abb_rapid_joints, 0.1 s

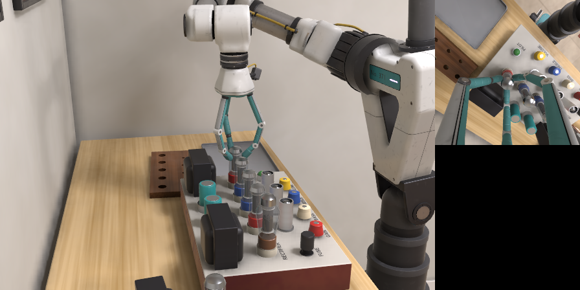R joints 123 45 -104 122 -71 87 157, 376 -115 147, -3 -3 -100, -12 99 -2, 23, tips 0 -19 198, 17 8 198, -16 7 197. Torso joints 269. Base. Camera 679 944 570, -22 -91 -34, -97 24 -1
MoveAbsJ [123.0,45.4,-104.4,122.3,-70.7,86.8,156.5], vmax, fine, tool0;
g_MoveTo 23.5;
Set_thumb [0.0,-18.6,197.9];
Set_index [17.0,8.1,198.3];
Set_middle [-15.6,6.7,197.5];
Set_torso [268.5];
Set_base [0.0,0.0,0.0];

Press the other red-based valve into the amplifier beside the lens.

MoveAbsJ [121.8,45.3,-105.2,122.8,-72.0,85.7,156.9], vmax, fine, tool0;
g_MoveTo 8.6;
Set_thumb [0.0,0.9,192.1];
Set_index [-8.7,-5.0,188.6];
Set_middle [9.2,-5.0,188.0];
Set_torso [267.7];
Set_base [0.0,0.1,0.0];
